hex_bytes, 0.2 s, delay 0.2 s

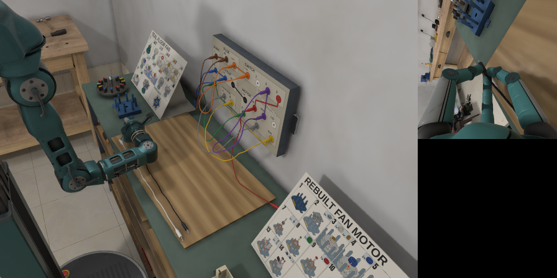R -324 851 1078, -44 54 72, 29 84 -46, 5, tips 0 -19 152, 6 3 154, -5 3 153. Base. Camera 1766, 1 63 77, 100 -2 0

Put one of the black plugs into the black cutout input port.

8AB6D570072485A840F41800800800800800800800800800800800800
